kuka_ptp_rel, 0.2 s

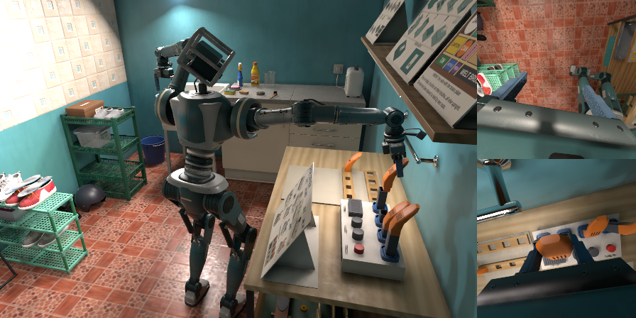R joints 52 121 -74 55 -68 73 11, 71 -832 292, 7 -24 -97, -96 -26 -1, 53. L joints 147 -10 110 101 35 78 106, 314 475 412, 0 0 -100, 0 -100 0, 110. Torso joints 393. Base. Camera -1168 -870 870, 78 46 -43, 49 -87 -3

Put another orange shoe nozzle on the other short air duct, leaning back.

R: PTP_REL {A1 4.63, A2 -1.44, A3 -6.67, A4 -1.33, A5 0.08, A6 -3.27, A7 -1.86}
R: GRIP(42.9)
L: PTP_REL {A1 -0.04, A2 0.12, A3 0.01, A4 -0.03, A5 0.01, A6 -0.05, A7 -0.04}
